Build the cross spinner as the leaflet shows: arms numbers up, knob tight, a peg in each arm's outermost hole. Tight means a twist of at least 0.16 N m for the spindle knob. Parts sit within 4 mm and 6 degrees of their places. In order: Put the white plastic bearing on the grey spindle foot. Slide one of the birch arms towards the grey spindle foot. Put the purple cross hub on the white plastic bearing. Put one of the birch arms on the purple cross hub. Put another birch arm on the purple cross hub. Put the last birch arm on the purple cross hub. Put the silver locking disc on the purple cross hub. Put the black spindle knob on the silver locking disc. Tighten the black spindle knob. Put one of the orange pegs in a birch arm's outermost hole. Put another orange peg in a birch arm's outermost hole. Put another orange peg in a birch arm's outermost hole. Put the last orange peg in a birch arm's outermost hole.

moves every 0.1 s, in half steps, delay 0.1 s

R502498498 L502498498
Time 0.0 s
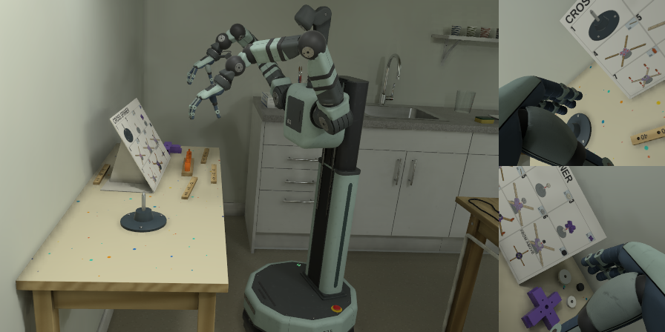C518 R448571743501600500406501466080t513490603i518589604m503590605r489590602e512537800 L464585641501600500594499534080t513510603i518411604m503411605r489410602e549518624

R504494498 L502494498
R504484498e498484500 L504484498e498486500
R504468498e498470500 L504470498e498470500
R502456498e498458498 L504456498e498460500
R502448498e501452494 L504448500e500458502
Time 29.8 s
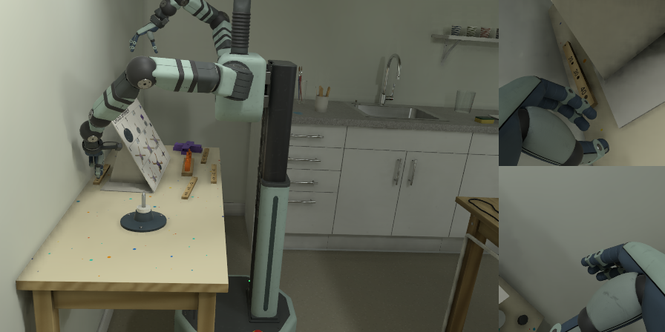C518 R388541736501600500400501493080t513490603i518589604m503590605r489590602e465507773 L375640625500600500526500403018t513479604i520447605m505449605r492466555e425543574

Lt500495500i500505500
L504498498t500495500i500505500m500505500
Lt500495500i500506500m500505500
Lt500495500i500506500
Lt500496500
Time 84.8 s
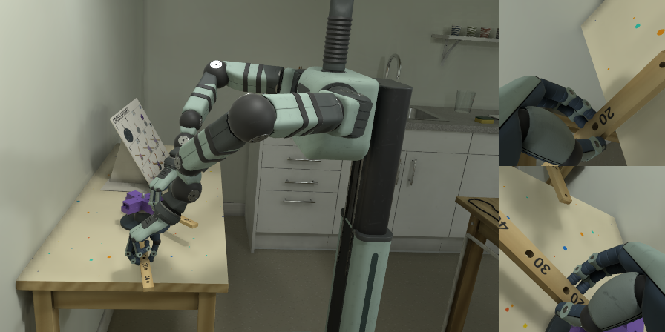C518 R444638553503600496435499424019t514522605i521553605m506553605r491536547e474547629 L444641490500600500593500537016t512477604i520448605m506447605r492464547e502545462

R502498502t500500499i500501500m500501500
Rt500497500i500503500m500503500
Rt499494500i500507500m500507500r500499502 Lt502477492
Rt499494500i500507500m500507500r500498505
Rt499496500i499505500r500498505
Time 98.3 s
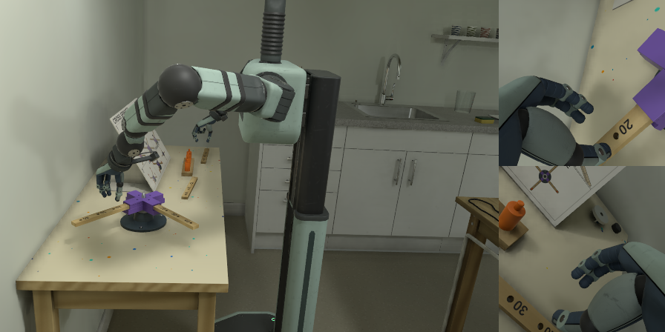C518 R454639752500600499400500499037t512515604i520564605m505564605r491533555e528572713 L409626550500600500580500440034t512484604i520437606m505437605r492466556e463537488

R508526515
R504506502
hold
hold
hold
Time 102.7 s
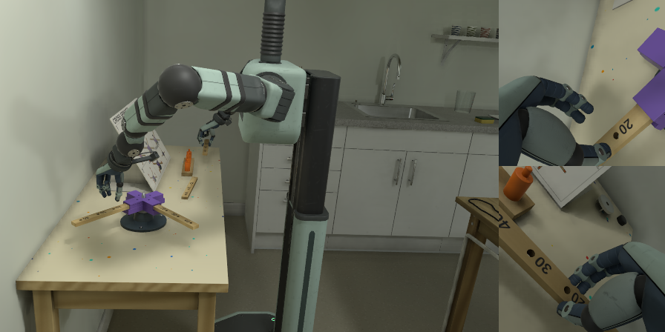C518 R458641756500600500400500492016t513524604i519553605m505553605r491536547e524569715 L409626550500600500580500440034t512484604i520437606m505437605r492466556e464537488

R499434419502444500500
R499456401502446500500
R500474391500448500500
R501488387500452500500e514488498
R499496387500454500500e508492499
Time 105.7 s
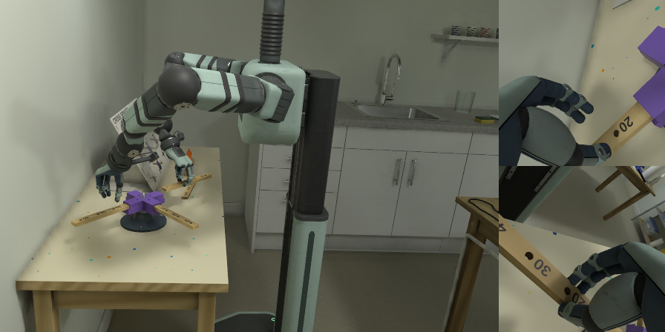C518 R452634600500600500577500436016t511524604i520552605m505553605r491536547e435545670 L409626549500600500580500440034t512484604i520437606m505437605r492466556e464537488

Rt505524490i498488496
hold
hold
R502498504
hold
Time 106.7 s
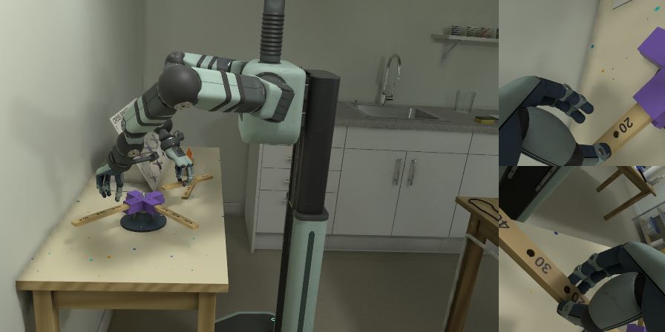C518 R451634600501600500577500436016t513524604i520553605m505553605r491536547e435545669 L409626549500600500580500440034t512484604i520437606m505437605r492466556e464537488

R493508489503498494500
R497508494
R500508498
R500506500
R500504500
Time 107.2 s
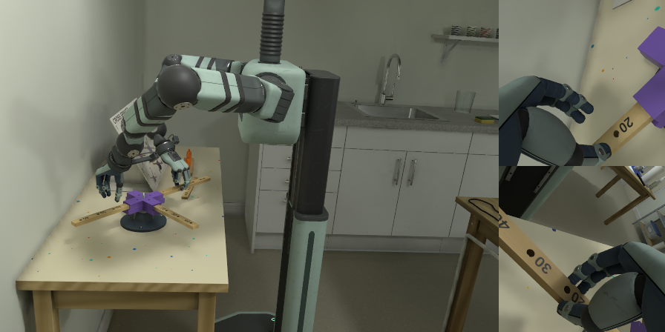C518 R450637598505600502578497437016t513524604i520553605m505553605r491536547e433547665 L409626549500600500580500440034t512484604i520437606m505437605r492466556e464537488

R498502498t503525491i498486495
R496500496
R497498494
R495498491
Rt503524491i497488495m500489495
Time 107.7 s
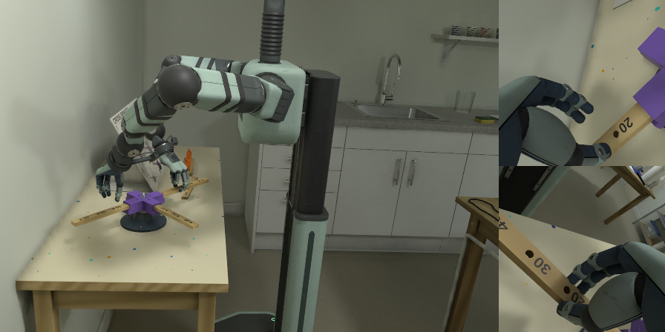C518 R449638597505600502578497437016t513524604i521553605m505553605r491536547e433548663 L409626549500600500580500440034t512484604i520437606m505437605r492466556e464537488

Rt503523492m500490496
Rt503522492i497488496
Rm499490496
Rt503523491i498488496
R502498500
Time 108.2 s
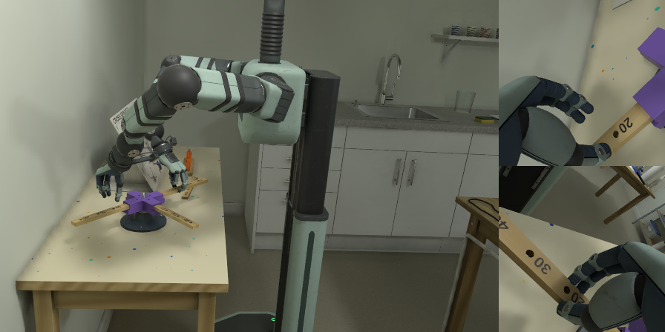C518 R448638596505600502578498437016t513524604i520553605m506553605r491536547e433548662 L409626549500600500580500440034t512484604i520437606m505437605r492466556e464537488

R500498496502502500500
R497498488502504502500
R492498481502506504500
R485498476
R481498474e493510475
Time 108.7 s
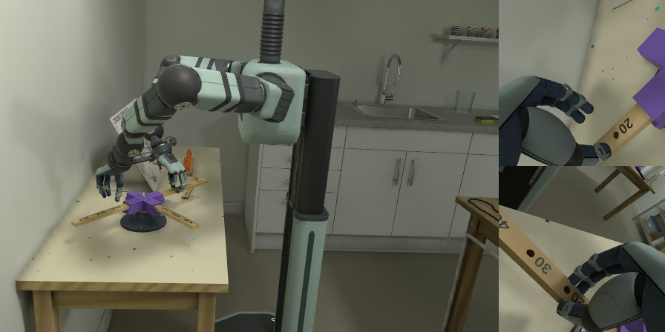C518 R447637593503600503576499435016t513524604i520553605m506553605r491536547e432548661 L409626549500600500580500440034t512484604i520437606m505437605r492466556e464537488

R481500476
R484500480
R489498487
R495498491
R498498498
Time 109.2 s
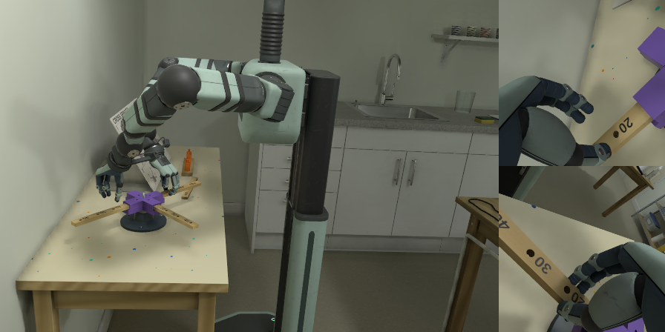C518 R442637587503600503576500435016t513524604i520553605m506553605r491536547e432549655 L408626549500600500580500440034t512484604i520437606m505437605r492466556e464537488

hold
hold
hold
Rt501512497i499493498m499494498 L502480500
Rt499500500i500499500m500499500 L502458500
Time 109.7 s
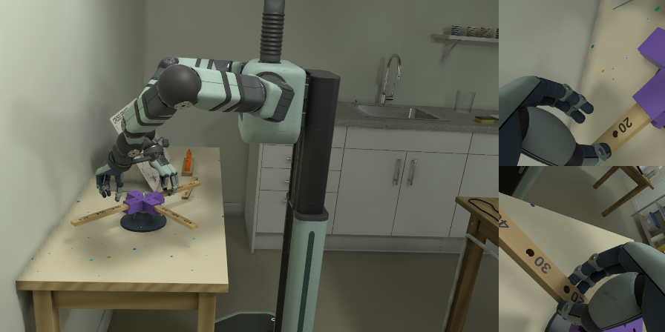C518 R442637587503600503576500435016t513524604i520553605m506553605r491536547e432549654 L409626549500600500580500440034t512484604i520437606m505437605r492466556e464537488

Rt500499500i500501500m500501500 L502438502500498500500
L502432502e514468498
Rt500500499i500501500m500501500 L502440502e515476496
Ri500501500m500501500 L502458502
Rt500496500i500505500m500505500 L502476502
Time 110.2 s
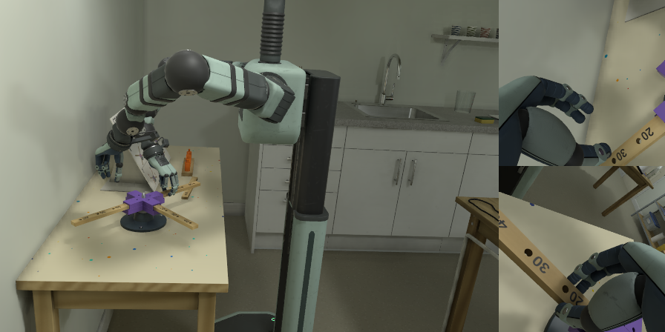C518 R441637587503600503576500435021t513522604i520555606m506555606r491536547e432549654 L409611549499600500580500440034t512484604i520437606m505437605r492466556e468530487

R502494502t500492500i500508499m500508499r500499504
R502478502i500508500m500508500r500498505
R504464504t500496500r500498506
R512454521496498504500r500499504
R517450542493496507500r500500503
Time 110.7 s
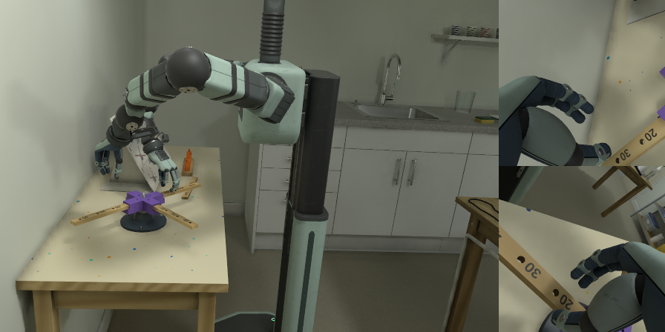C518 R442632587503600503576500435037t513514604i520564606m506564605r491534553e432546655 L408609549500600500580500440034t512484604i520437606m505437605r492466556e469528487

R526452569495496506500
R534458588500494502500
R537462597500494500500e538474589
R535466595500494498500r500500501e543480585 L502498500
R531472580500494498500
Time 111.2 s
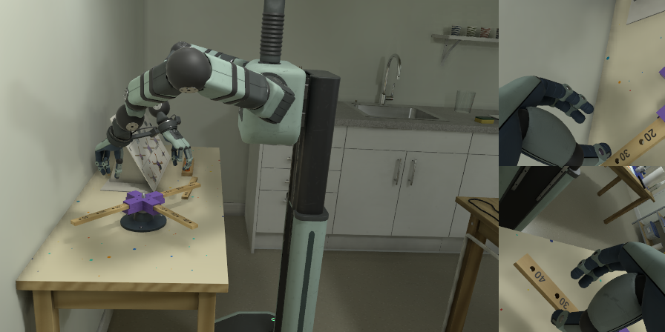C518 R449620608499600500579500438037t513514604i520564606m506564605r491534555e439537676 L409609549500600500580500440034t512484604i520437606m505437605r492466556e469528487

R523480559
R512490532
R505496511
hold
hold
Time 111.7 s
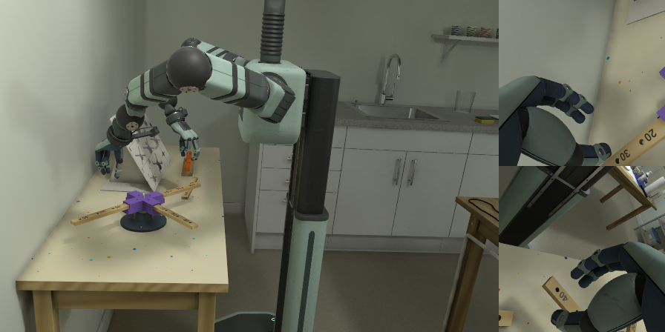C518 R453616619500600500580500440037t513514604i520564606m506564605r491534556e446533688 L409609549500600500580500440034t512484604i520437606m505437605r492466556e469528487

B500499501
B501493508
B502482520
B503470535
B505459548
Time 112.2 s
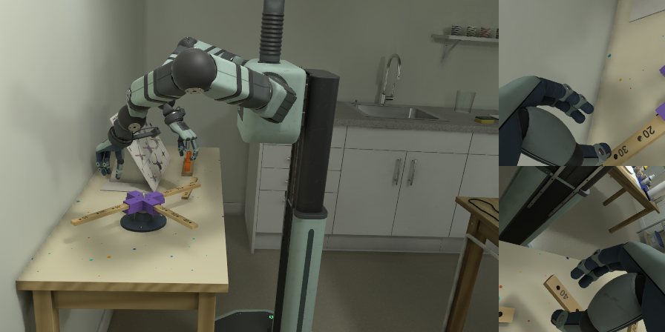C518 R452616619500600500582500442037t513514604i520564606m506564605r491534556e443533689 L409609548500600500582501442034t512484604i520437606m505437605r492466556e471528488

B506450558
B507444564
B508442567
B509442567
B508446563
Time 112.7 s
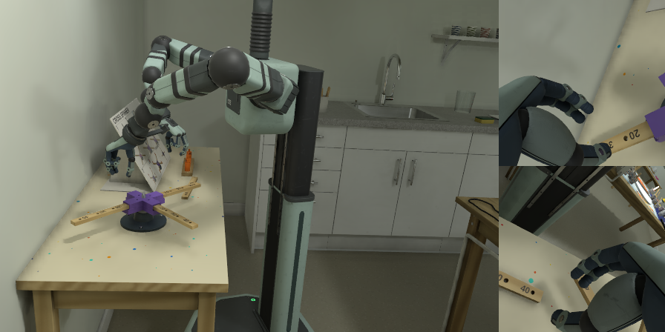C518 R439616631500600500593500464037t513514604i520564606m506564605r491534556e417533695 L415609552500600500593500464034t512484604i520437606m505437605r492466556e488528505

B507452556
B505460546
B503471533
B501484519
hold
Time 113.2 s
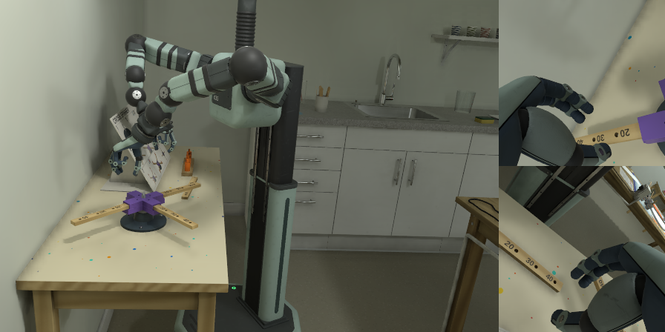C518 R428617636501600500598499480037t513514604i520564606m506564605r491534556e393533695 L418609554500600500598500481034t512484604i520437606m505437605r492466556e500528522

hold
hold
hold
hold
R520520518500496500500
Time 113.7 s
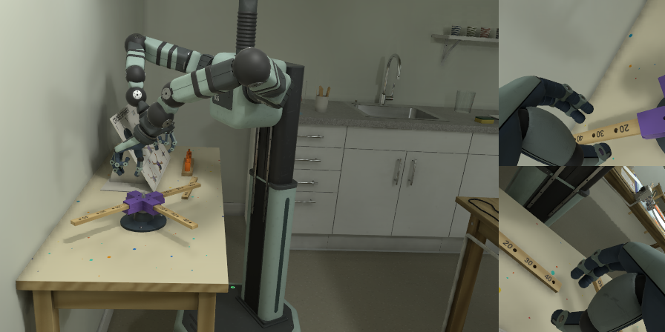C518 R428616635500600500598500481037t513514604i520564606m506564605r491534556e392533694 L419609553500600500598500481034t512484604i520437606m505437605r492466556e500528523

R545542531500492500500
R562558539498490500500
R569566544498490500500
R571570546500490500500
R567570544500488500500e492562479
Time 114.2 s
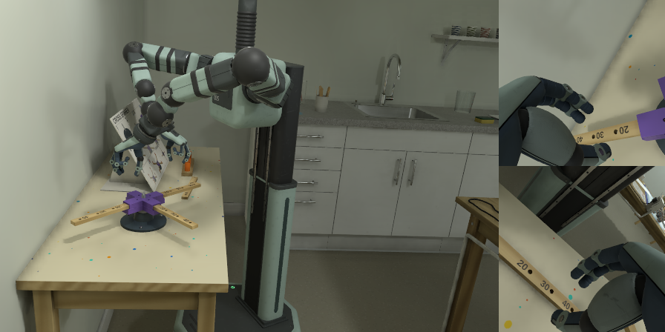C518 R442630645500600500599500488037t513514604i520564606m506564605r491534556e391541693 L419609553500600500598500481034t512484604i520437606m505437605r492466556e500528523

R549564532e496560483
R526556517500496500500e500550486
R511532507e499524488
R506510503e500508498
Re500502500
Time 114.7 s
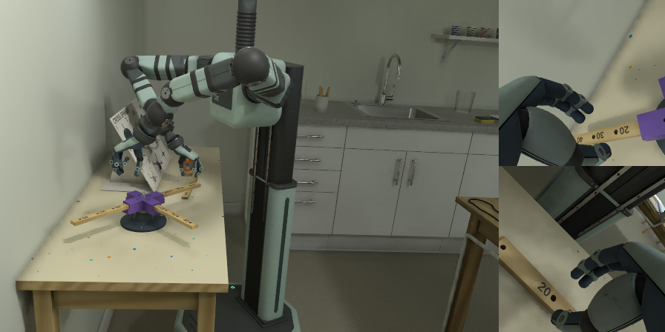C518 R451644650500600500600500494037t513514604i520564606m506564605r491534556e390554689 L419609553500600500598500481034t512484604i520437606m505437605r492466556e500528523

hold
hold
hold
hold
R506514497
R513528493500502502500
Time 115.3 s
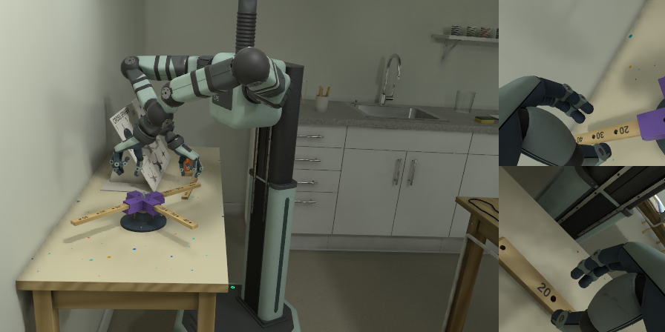C518 R451644650500600500600500494037t513514604i520564606m506564605r491534556e390554689 L419609553500600500598500481034t512484604i520437606m505437605r492466556e500528523

R512534497
R506534499
R502532500
R500526500
R502514502
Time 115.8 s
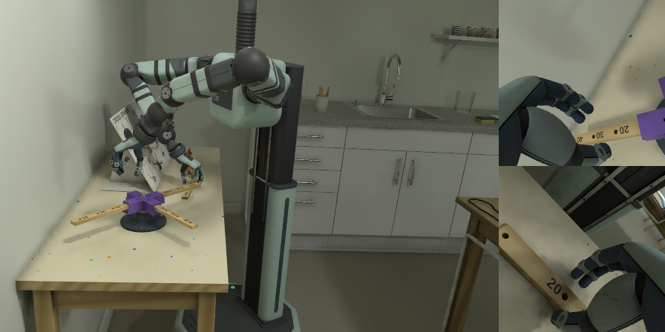C518 R453653649500600500600500493037t513514604i520564606m506564605r491534556e390560685 L419609553500600500598500481034t512484604i520437606m505437605r492466556e500528523

hold
hold
Rt500503501i500496500m500496500
Rt500507501i500492500m500493500
Rt500510500i500489500m500490500
Rt499511500i500493500m500495500
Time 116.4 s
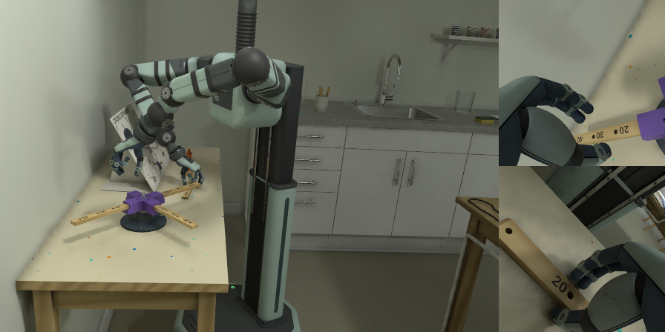C518 R453654649500600500600500493032t513517605i520562606m506561605r491534556e390561685 L419609553500600500598500481034t512484604i520437606m505437605r492466556e500528523

R498502502t499506500i499493500m500494500
Rt500500499i499497499m500499499
Rt501510496i499491497m499493497r500500499
Rt502522492i498486495m499489495r500500497
R500496502t503528488i498485495m499487494
